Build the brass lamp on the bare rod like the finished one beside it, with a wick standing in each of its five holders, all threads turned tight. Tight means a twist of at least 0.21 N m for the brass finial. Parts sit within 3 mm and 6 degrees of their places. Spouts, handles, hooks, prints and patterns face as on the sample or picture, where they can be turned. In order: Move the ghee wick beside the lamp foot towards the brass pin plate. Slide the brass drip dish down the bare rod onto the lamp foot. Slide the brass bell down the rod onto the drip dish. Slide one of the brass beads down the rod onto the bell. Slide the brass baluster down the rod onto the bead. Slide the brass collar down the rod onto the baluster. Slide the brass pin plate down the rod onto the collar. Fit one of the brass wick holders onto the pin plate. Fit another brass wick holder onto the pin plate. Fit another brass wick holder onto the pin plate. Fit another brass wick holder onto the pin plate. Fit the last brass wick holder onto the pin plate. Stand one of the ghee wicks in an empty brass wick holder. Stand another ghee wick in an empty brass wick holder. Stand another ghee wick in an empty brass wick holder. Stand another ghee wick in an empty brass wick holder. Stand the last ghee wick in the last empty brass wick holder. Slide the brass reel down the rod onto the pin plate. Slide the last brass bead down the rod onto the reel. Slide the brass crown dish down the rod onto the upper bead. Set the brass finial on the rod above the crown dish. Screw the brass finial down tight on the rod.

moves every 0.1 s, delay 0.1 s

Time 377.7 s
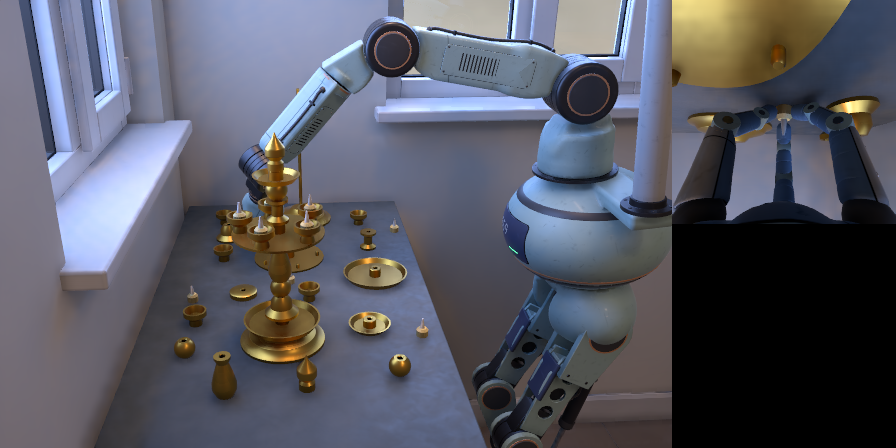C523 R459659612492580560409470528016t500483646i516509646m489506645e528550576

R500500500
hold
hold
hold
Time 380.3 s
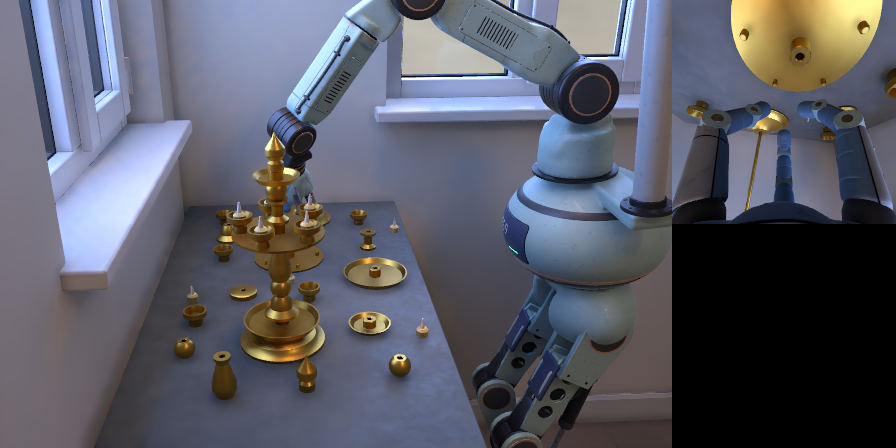C523 R481642591493591541402486516036t500474646i523513646m477513646e542517571

R540491470487490494500
R541492471487490494500
R541494471487490494500
R542498470487490495500
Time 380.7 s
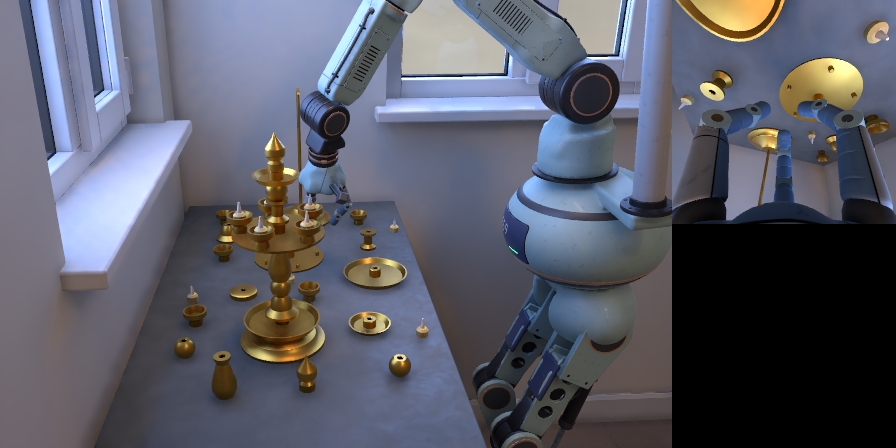C523 R496639580496597525400494504036t500474646i523513646m477513646e550508570

R541504470488490496500
R539513472489491497500
R535520475489492497500
R526524482492494498500
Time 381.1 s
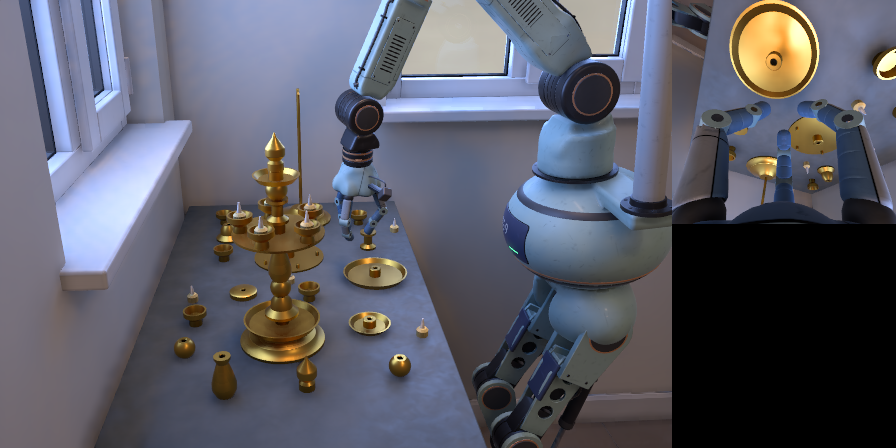C523 R516642565499600506401499489036t500474646i523513646m477513646e555502568

R515523490495496499500
R506516496497498499500
R502507499
hold
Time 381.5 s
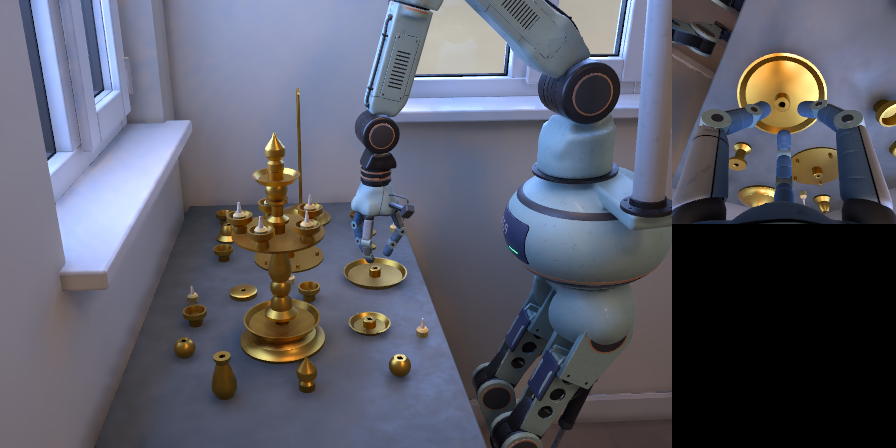C523 R522649561500600500401500483036t500474646i523513646m477513646e552506567

hold
R500500500
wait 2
R501507500
R502514500
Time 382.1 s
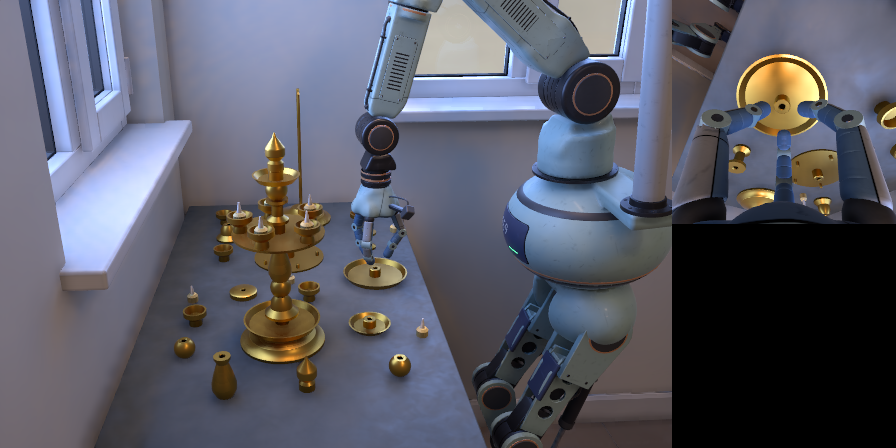C523 R522650561500600499401500484036t500474646i523513646m477513646e552506567

R502518500
R501517500
R501514500
R500511500
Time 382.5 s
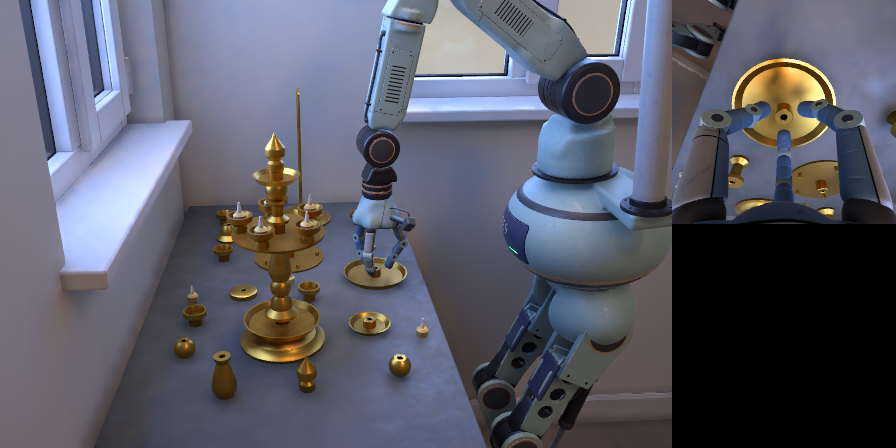C523 R522657561500600499401500484036t500474646i523513646m477513646e547511566

R500506500
hold
hold
Rt500504500i496498500m503498500
hold
